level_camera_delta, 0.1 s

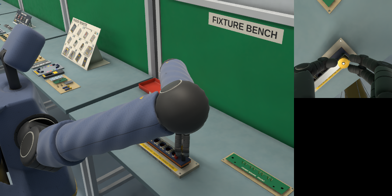R 100 831 1055, 0 100 0, -18 0 -98, 27, tips 0 -26 159, 15 24 160, -15 24 160. Base. Camera 927, -3 49 87, 100 5 0

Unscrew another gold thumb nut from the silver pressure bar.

R501499500500547500499t500501500i500499500m500499500 B500500500
